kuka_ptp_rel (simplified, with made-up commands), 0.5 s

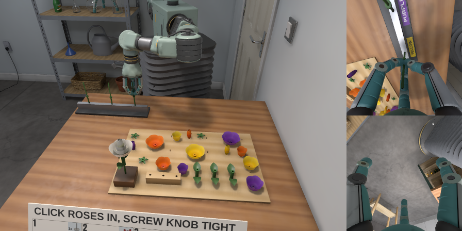R joints -1 136 8 108 -74 97 79, 348 -400 343, 0 0 -100, 0 100 0, 142, tips 0 -82 147, 71 41 147, -71 41 147. L joints 117 73 -117 135 -119 100 -71, 341 340 117, 4 2 -100, -17 -98 -2, 0, tips 0 7 147, 8 -4 146, -6 -4 147. Torso joints 312. Base. Camera 492 1307 672, -28 -76 -58, -94 34 0

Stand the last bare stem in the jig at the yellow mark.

L: PTP_REL {A1 -0.67, A2 0.06, A3 -0.14, A4 0.08, A5 -0.47, A6 -0.57, A7 0.37}
L: GRIP(0.6)
L: SET_thumb({thumb_x 0.0, thumb_y 7.4, thumb_z 2.6})
L: SET_index({index_x 8.4, index_y -5.8, index_z 5.9})
L: SET_middle({middle_x -8.9, middle_y -6.1, middle_z 6.4})
